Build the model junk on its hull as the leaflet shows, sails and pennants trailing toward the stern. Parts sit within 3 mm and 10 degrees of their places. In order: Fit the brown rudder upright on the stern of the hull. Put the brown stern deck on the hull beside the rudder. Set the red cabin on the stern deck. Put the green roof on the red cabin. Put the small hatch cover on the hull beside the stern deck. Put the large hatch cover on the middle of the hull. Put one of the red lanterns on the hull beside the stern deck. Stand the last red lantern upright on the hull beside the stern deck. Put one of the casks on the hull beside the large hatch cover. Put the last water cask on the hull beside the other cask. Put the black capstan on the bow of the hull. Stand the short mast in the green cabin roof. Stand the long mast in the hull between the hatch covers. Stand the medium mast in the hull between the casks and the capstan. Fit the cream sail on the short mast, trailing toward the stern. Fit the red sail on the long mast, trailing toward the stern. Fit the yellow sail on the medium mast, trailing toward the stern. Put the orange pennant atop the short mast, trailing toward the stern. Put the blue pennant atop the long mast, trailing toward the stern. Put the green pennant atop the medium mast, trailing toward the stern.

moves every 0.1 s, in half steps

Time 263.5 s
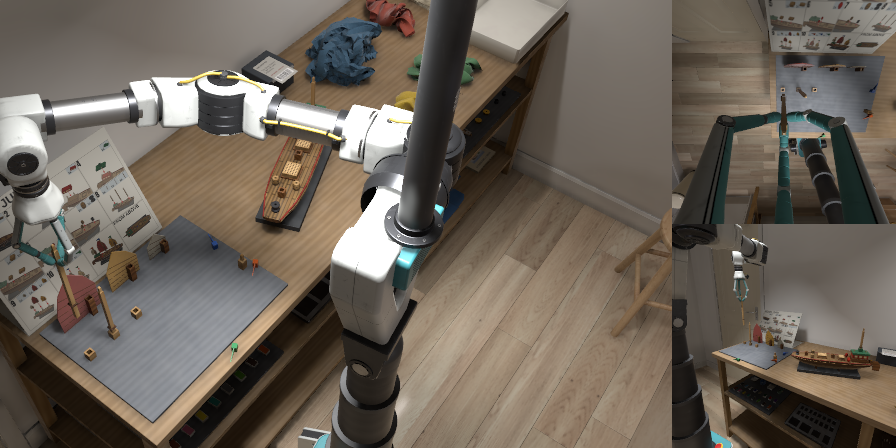C549 R384784470498600502591501541006t500489699i508505699m493504699e462726513

R559380570500494500500i496495498e534456583
R582426604500492500500e552472618
R596464625501492498500t500505499i495494498e573488638
R603490633501490498500t500505498m504497498e588482641
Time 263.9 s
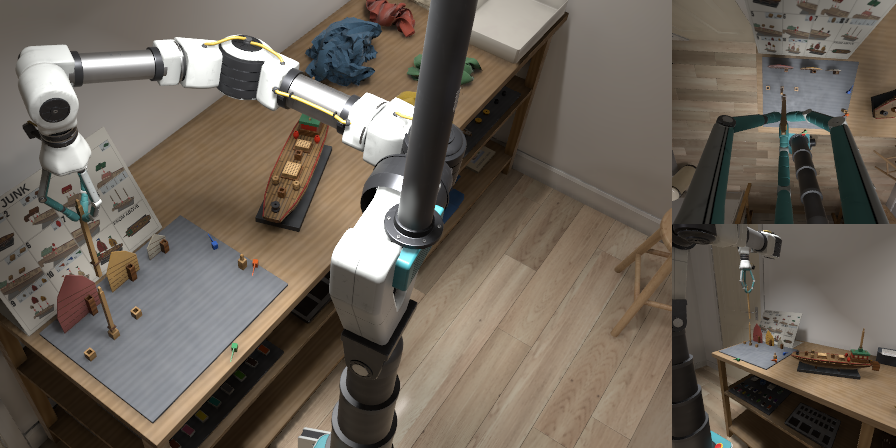C549 R397772488497600502589502545006t500489699i509505699m493504699e470720531

R606502635499490497500t500506498i494494497e597486635
R606508635499490497500
R605508634500490496500
R604508631500490496500
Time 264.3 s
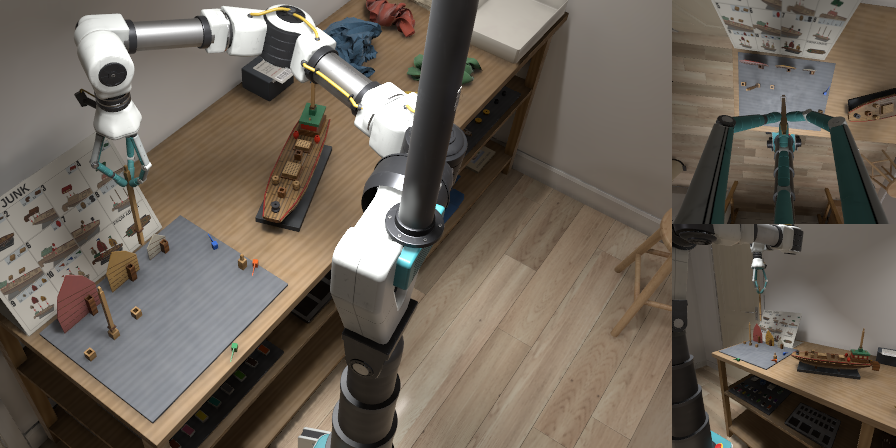C549 R413773509497600502587502550006t500489699i509505699m493503699e488719554

R602510630500490496500
R604512631499490497500
R604516631499492497500
R604518631499492497500
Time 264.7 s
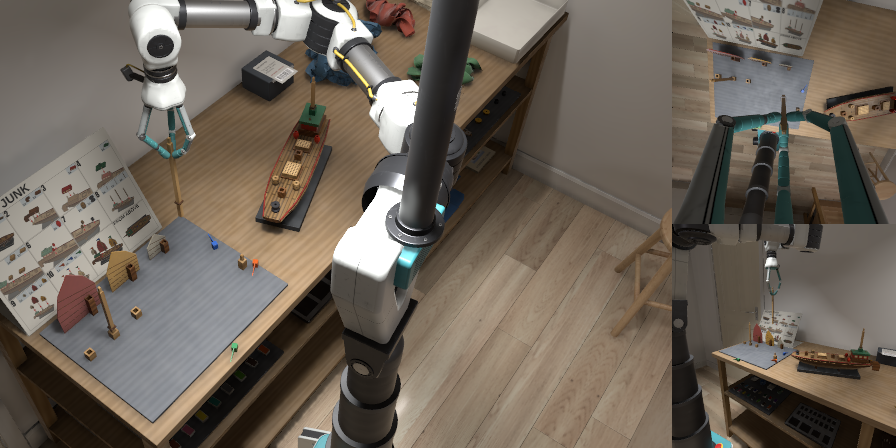C549 R430775532498600501584501555006t500489699i509505699m493503699e509722569

R604518631501490498500m503498499
R603520633501490498500
R603522633501490498500
R602524630501490498500
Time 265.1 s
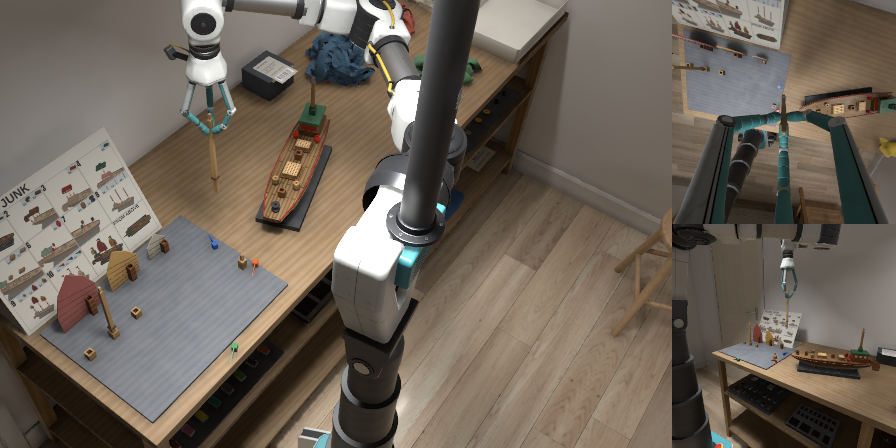C549 R448779555498600501581501559006t500489699i509505699m493504699e532725578

R602526630501490498500e627508520
R602530630501490498500e622506511
R602532630501492498500e616504505
R602532630501492498500
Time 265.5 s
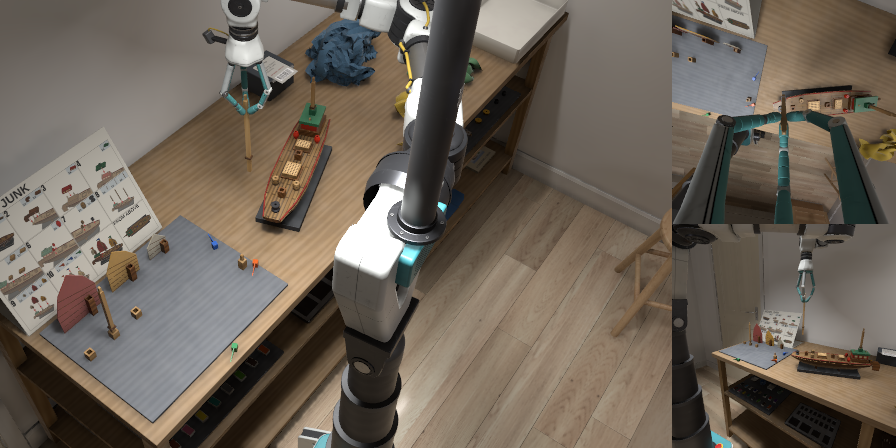C549 R465785578499600501577500564006t500489699i509505699m493504699e553726581

R600532630501490498500
R597532626501490498500
R595530622500490500500
R590530615500492500500
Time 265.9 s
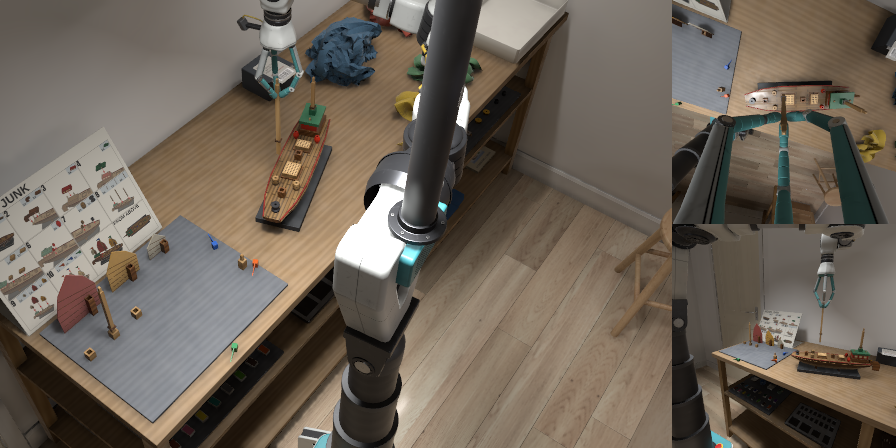C549 R483791603499600500573500568006t500489699i509505699m493504699e568728580

R582532603501492498500
R558542572m502498499
R534548540
R514536516
